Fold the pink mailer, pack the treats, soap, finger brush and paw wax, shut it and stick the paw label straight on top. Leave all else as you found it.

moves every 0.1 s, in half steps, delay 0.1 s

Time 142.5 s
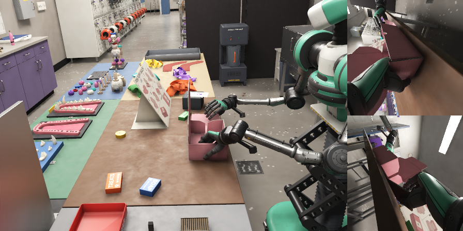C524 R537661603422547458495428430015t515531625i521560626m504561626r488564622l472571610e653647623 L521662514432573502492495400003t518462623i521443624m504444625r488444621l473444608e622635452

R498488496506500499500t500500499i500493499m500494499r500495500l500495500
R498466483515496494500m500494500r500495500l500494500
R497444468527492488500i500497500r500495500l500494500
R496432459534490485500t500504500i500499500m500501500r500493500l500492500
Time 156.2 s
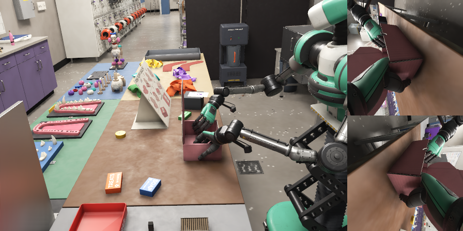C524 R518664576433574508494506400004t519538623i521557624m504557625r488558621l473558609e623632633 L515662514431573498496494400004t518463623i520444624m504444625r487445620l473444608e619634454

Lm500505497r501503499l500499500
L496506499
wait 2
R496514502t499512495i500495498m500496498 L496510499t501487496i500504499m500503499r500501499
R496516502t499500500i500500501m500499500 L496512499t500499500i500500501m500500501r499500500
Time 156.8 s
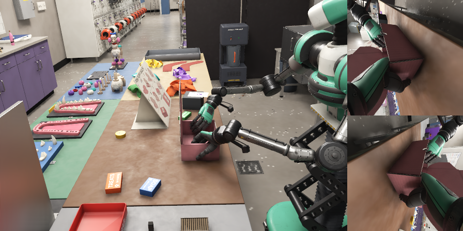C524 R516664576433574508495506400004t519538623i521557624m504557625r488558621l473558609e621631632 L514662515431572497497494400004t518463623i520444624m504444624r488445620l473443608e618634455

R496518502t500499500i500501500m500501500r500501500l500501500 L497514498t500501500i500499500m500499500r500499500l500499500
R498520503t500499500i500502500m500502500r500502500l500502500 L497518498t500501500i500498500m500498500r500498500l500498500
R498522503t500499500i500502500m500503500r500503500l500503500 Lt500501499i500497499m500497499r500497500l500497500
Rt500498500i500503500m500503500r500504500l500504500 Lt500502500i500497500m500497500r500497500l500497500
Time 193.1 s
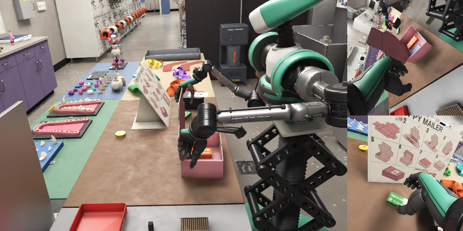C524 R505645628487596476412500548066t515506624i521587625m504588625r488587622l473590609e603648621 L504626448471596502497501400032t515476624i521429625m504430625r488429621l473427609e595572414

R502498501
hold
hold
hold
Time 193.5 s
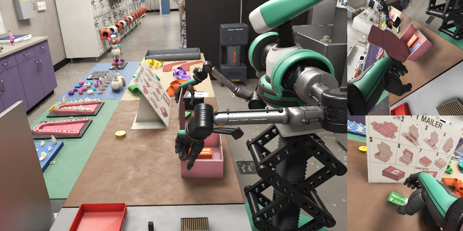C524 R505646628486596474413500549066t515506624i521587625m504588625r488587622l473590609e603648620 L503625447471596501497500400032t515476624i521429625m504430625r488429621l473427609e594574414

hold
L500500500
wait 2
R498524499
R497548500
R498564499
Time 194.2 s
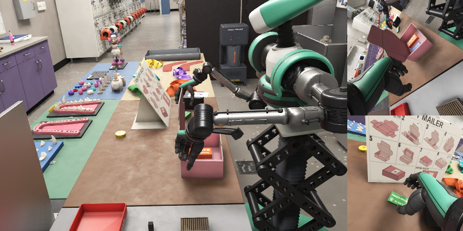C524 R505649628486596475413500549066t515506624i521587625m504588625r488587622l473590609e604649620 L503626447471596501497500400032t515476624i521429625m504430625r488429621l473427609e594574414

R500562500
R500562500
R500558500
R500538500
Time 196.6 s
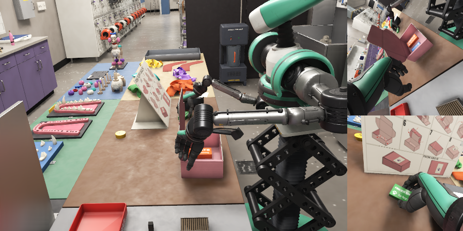C524 R505665628486596475413500548034t516521624i521571625m504570625r487569621l472569609e612650615 L503626447471596501497500400032t515476624i521429625m504430625r488429621l473427609e594574414

R507424478500496497500
R516422446499494492500
R525444418498492486500
R529464399497490480500
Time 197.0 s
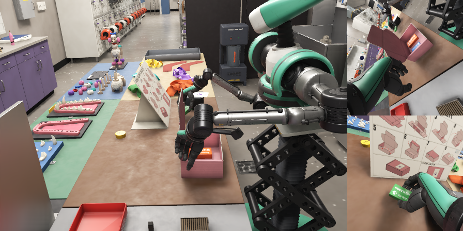C524 R507654623489596474412502547034t516521624i521571625m504570625r487569621l472569609e607649617 L503626447471596501497500400032t515476624i521429625m504430625r488429621l473427609e594574414

R531474393497490480500
R532480391497490480500
R532480391498488483500e463500492
R529480392497484488500e463496502
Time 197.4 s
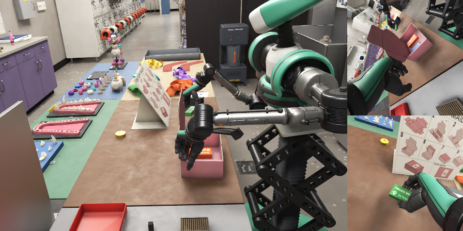C524 R512648605501596472410513542034t516521624i521570625m504570625r487569621l472569609e601650614 L503626447471596501497500400032t515476624i521429625m504430625r488429621l473427609e594574414

R527480392496482492500e465496493
R525482391497478498500
R522480389496476505500e472498487
R522482389499472512500r500499500l500499500e476496502
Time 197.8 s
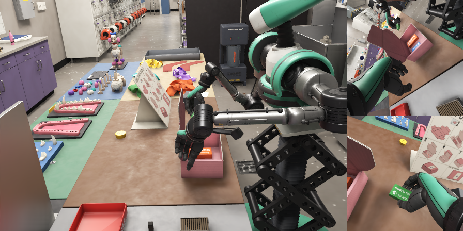C524 R519644580511595472407520531034t516521624i521570625m504570625r487569621l472569609e594649613 L503626447471596501497500400032t515476624i521429625m504430625r488429621l473427609e594574414

R518482391497470518500e478496499
R515484391497470520500
R512486388495472519500
R507488385497478518500e460492480
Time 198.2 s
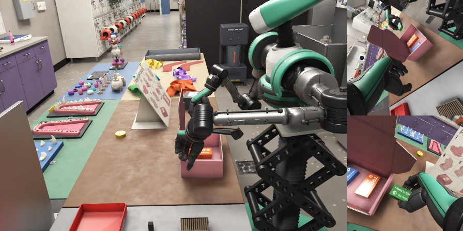C524 R522642561508596473402512514034t516521624i521571625m504570625r487570621l472568609e589649611 L503626447471596501497500400032t515476624i521429625m504430625r488429621l473427609e594574414

R503490384498484513500e439482484
R496494386497492508500e421472482
R490498387496500505500e412464471
R485502388496506502500e419466451
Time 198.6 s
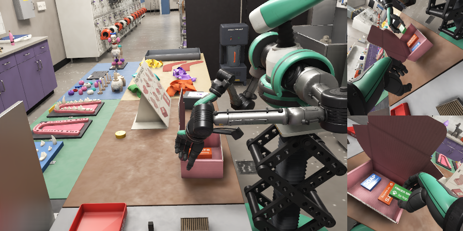C524 R522639535501596473400501500034t516521624i521571625m504570625r487570621l472568609e578646607 L503626447471596501497500400032t515476624i521429625m504430625r488429621l473427609e594574414

R480502387497510500500e442472424
R477500385498512499500e460474404
R478500390498514499500e458464413
R486500429t499515497l500499500e468470450
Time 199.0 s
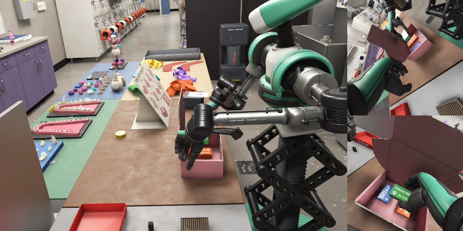C524 R518640513498596472400500505034t516521624i521571625m504570625r487570621l472568609e565640593 L503626447471596501497500400032t515476624i521429625m504430625r488429621l473427609e594574414

R493500472e485486484
Re497498500
hold
hold
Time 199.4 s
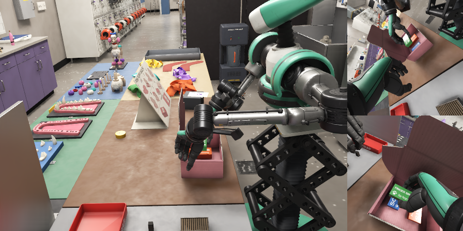C524 R516640503498596471400500509034t515521624i521570625m504570625r487570621l472568610e561636586 L503626447471596501497500400032t515476624i521429625m504430625r488429621l473427609e594574414

hold
R496532499e493498522
R494564501e496502535
R493584502e508510536
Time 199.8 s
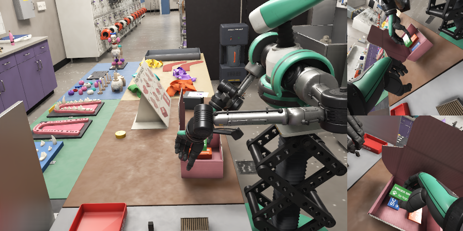C524 R516642503497596471400500509034t515521624i521570625m504570625r487570621l472568610e560636588 L503626447471596501497500400032t515476624i521429625m504430625r488429621l473427609e594574414

R499578502e519516525
R500558500
R500536500
R500516500
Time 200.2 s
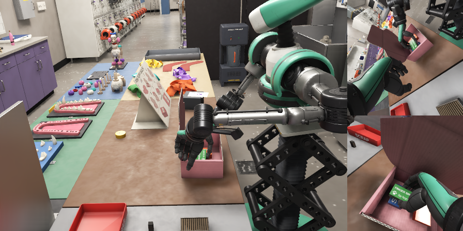C524 R515656504497596471400500509034t515521624i521570625m504570625r487570621l472568610e562638593 L503626447471596501497500400032t515476624i521429625m504430625r488429621l473427609e594574414

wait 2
Rt499508498i500496499m500498499r500499500
Rt499500500i500499500m500499500r500499500l499500500
Rt500499500i500501500m500501500r500501500l500501500
Rt500499500i500502500m500502500r500502500l500502500
Rt500499500i500503500m500503500r500503500l500503500
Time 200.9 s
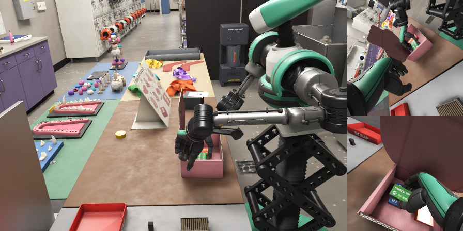C524 R515659504497596471400500509038t515519624i521572625m504571625r487570622l472569610e563638594 L503626447471596501497500400032t515476624i521429625m504430625r488429621l473427609e594574414

Rt500498500i500503500m500503500r500504500l500504500
Rt500495500i500506500m500507500r500508500l500510500
Rt500497500l501511500
Rm500504500l501508500
hold
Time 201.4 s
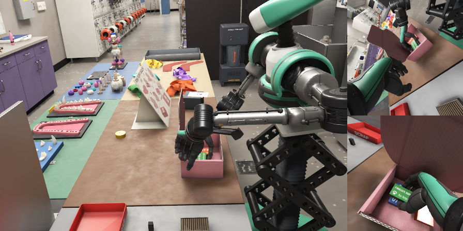C524 R515659504497596471400500509048t515515624i521578625m504578625r487578622l472579610e563638594 L503626447471596501497500400032t515476624i521429625m504430625r488429621l473427609e594574414

hold
hold
R502456501t500495500i500505500m500505500r500505500l500504500
R506412505t500492500i500509500m500509500r500509500l500507499
R513390520502502501500t500492500i500508500m500508500e471476485
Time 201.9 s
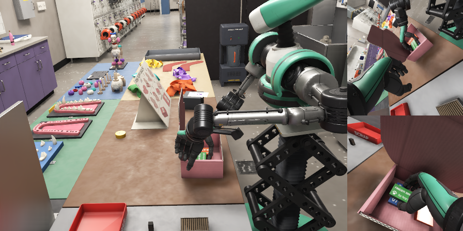C524 R515657504497596471400500509050t515514624i521580625m504580625r487580622l473583610e563638593 L503626447471596501497500400032t515476624i521429625m504430625r488429621l473427609e594574414

R519400537506502502500
R521410559510504503500l500502500
R520422570512504504500
R516442565510504503500e477482520
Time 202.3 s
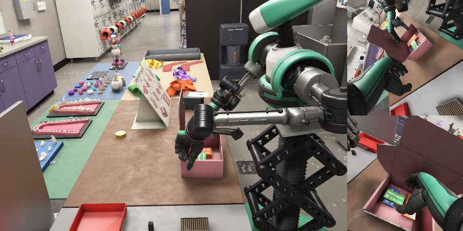C524 R518636510495596474401498511066t515507624i521587625m504587625r487588622l473589609e558634592 L503626447471596501497500400032t515476624i521429625m504430625r488429621l473427609e594574414

R513462545509502502500e440438550
R508474539509502502500e419404567
R505476539509504502500e428398566
R509472547508504499500e445400559
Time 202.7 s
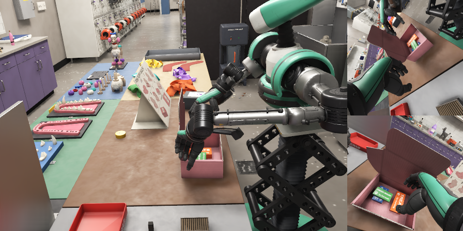C524 R521627519493597479401496513066t515506624i521587625m504587625r487588622l473590609e547623600 L503626447471596501497500400032t515476624i521429625m504430625r488429621l473427609e594574414

R514458564512504501500e451376568
R515444579513504502500e462360579
R512438590515504504500e482366579
R501440591516504502500e502384580
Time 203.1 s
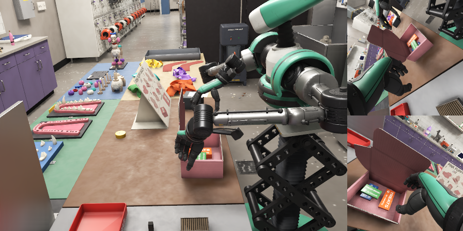C524 R523618533490599486402492516066t515506624i521587625m504587625r487588622l473590609e538600614 L503626447471596501497500400032t515476624i521429625m504430625r488429621l473427609e594574414

R479448590517498501500e522398590
R454458583517494498500e538404592
R428476571515488496500e544436581
R409490557514484495500e538472562
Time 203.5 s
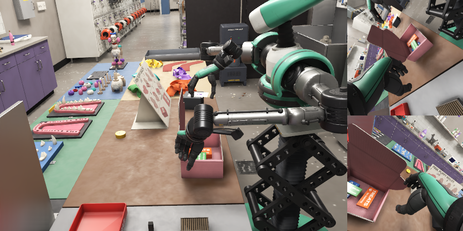C524 R520607550489599496402490514066t515506624i521587625m504587625r487588622l473590609e541578632 L503626447471596501497500400032t515476624i521429625m504430625r488429621l473427609e594574414

R399502547512480494500e529498542
R394506540510480493500e519502527 L500500500
R392510536510482493500e507514510
R393514535511482496500e498520499
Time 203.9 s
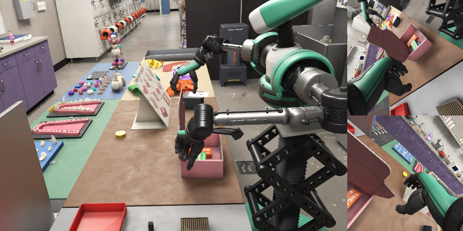C524 R503606560493600503400493503066t515506624i521587625m504587625r487588622l473590609e547575641 L503626447471596501497500400032t515476624i521429625m504430625r488429621l473427609e594574414

R393522532512484497500e490518487
R393528529516486499500e486512482
R395534523516490502500e479508469
R397540520516492502500e475510461
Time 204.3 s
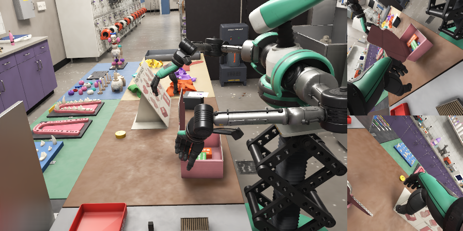C524 R482610568497599511400498491066t515506624i521587625m504587625r487588622l473590609e546578639 L503626447471596501497500400032t515476624i521429625m504430625r488429621l473427609e594574414

R399546517516494502500e472512454
R399546514518494503500e470512444
R399550514519494505500e470512440
R399550514519494505500e471514433
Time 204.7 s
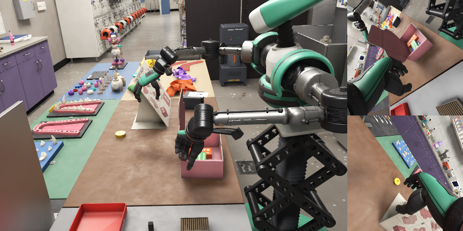C524 R459618574496597523401500485066t515506624i521587625m504587625r487588622l473590609e541579631 L503626447471596501497500400032t515476624i521429625m504430625r488429621l473427609e594574414

R399550514519494505500e471516423
R412544511516496505500e476514422
R446528504
R483512499503498502500
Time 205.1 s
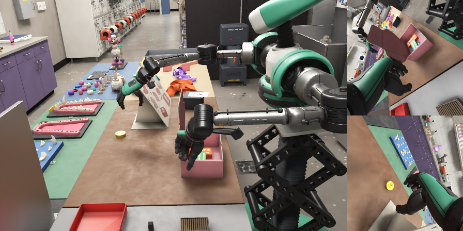C524 R440628578494593535402501481066t515506624i521587625m504587625r487588622l473590609e535582616 L503626447471596501497500400032t515476624i521429625m504430625r488429621l473427609e594574414

R501504498
hold
hold
hold
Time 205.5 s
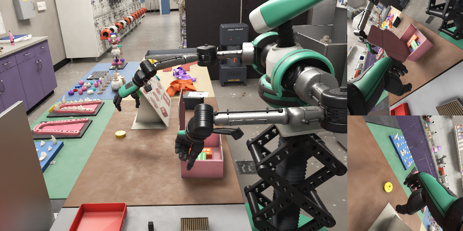C524 R438629579493593537402500481066t515506624i521587625m504587625r487588622l473590609e535582613 L503626447471596501497500400032t515476624i521429625m504430625r488429621l473427609e594574414

R498500499
R500500497
R500500497
hold
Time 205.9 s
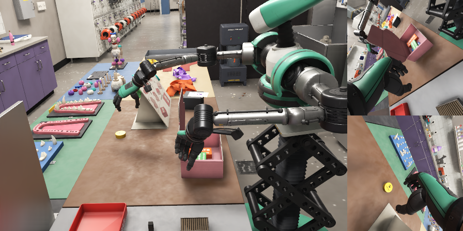C524 R437629579493593537402500481066t515506624i521587625m504587625r487588622l473590609e534582613 L503626447471596501497500400032t515476624i521429625m504430625r488429621l473427609e594574414

hold
hold
R500508500e499524502 L500508500e500504500
R500526500e497562500 L500524500e497516500
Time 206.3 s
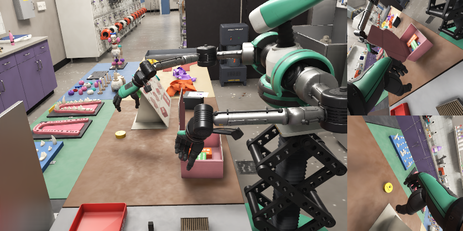C524 R437629578493593537402500481066t515506624i521587625m504587625r487588622l473590609e534582613 L503626447471596501497500400032t515476624i521429625m504430625r488429621l473427609e594574414

R500548500e496594499 L499544502e494528501
R497558500e495604496 L497554500e494532501
R497552500e493592500 L500550500e494530501
R500542500500500500500e492582501 L500540500500500500500e496530502
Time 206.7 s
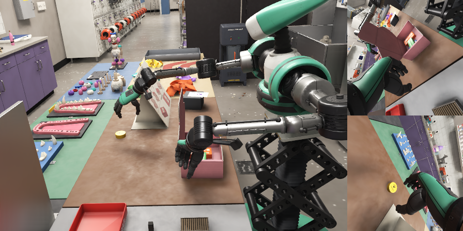C524 R437640578494593537402501481066t515506624i521587625m504587625r487588622l473590609e534598613 L503635447471596501497500400032t515476624i521429625m504430625r488429621l473427609e594578414

R502532501e492580501 L500534500e496530502
R502532501e492586497 L502536501e499532502
R500522500e490584493 L503526500e503532502
R500504500500500503500e496560489 Le506520502
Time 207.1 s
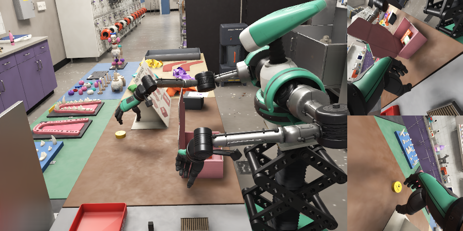C524 R437646578494593537402501481066t515506624i521587625m504587625r487588622l473590609e532615613 L503642447471596501497500400032t515476624i521429625m504430625r488429621l473427609e593584414

R500492500e499528492
L503494500
hold
R502504501
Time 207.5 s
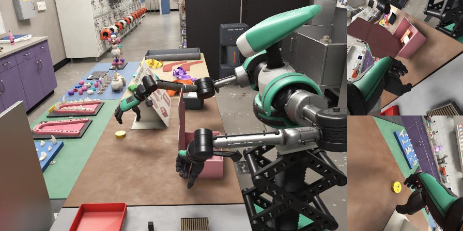C524 R437646578492593537402500480066t515506624i521587625m504587625r487588622l473590609e532623611 L503643447471596501497500400032t515476624i521429625m504430625r488429621l473427609e594587414

hold
R488510503t500495500i500505500m500505500r500505500l499505498
R468518506t500494500i500506500m500506500r500506500
R454528508
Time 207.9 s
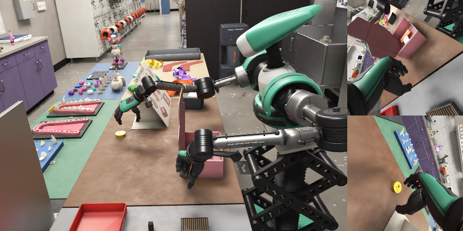C524 R436647579493593537402500481068t515505624i521588625m504588625r487589622l473590609e532623611 L503643447471596501497500400032t515476624i521429625m504430625r488429621l473427609e594587414

R448536508500500500500
R454542508
R465550506
R480556503
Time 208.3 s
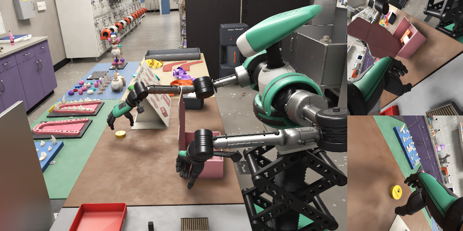C524 R427654580494593537402501481078t515500624i521593625m504593625r487594622l472595607e529619604 L503643447471596501497500400032t515476624i521429625m504430625r488429621l473427609e594587414

R492562501
R498552499
R500528500
L500498500
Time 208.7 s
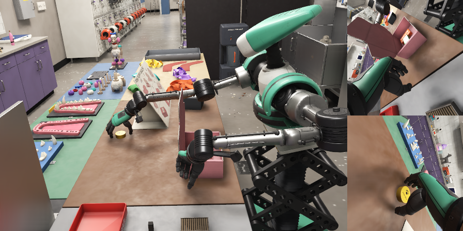C524 R425666581493593537402500480078t515500624i521593625m504593625r487594622l472595607e530621600 L503643447471596501497500400032t515476624i521429625m504430625r488429621l473427609e594587414

hold
hold
Rt500503500i500497500m500497500r500497500l501491502
Rt500509500i500491500m500492500r500492500l501485502
Rt500513500i500487500m500488500r500488500l500483502
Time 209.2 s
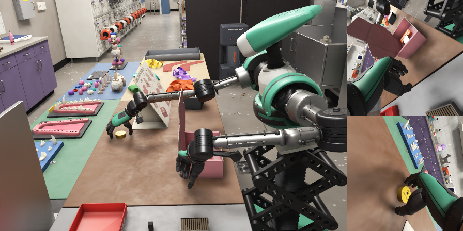C524 R425666581492593537402500480077t515500624i521593625m504593625r487594622l472593608e530622600 L503643447471596501497500400032t515476624i521429625m504430625r488429621l473427609e594587414

R502502501500502497500t500512500i501487500m500488500r500488500l500494500
Rt500511500i501487500m500488500r500488500l500495500
Rt499500500i501499500m500500499r500495500l500502500
Rt500505499i500496500m500499499r500496500l500499500
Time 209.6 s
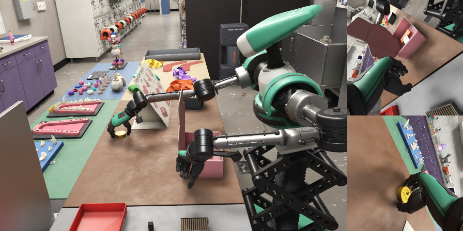C524 R425666581493593537402500481051t515514624i520582625m504579625r487579622l473579609e530621600 L503643447471596501497500400032t515476624i521429625m504430625r488429621l473427609e594587414

Rt500511499i500495500m500498499
R500504503t501516498i500491500m500495500r500498500l500498500
Rr500498500
Rt500513498i500490499m501491499r500497500l500497500
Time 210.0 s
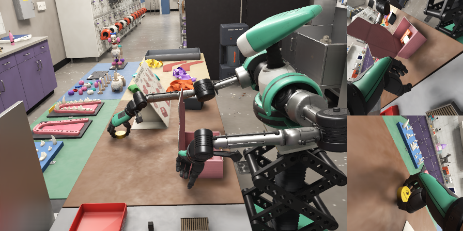C524 R425666581493593537402500481046t515518624i520580625m504580625r487576622l473578609e530621600 L503643447471596501497500400032t515476624i521429625m504430625r488429621l473427609e594587414

Rr500497500l500497500
Rm501490499l500497500
Rm500491498
R508480503
R516440502
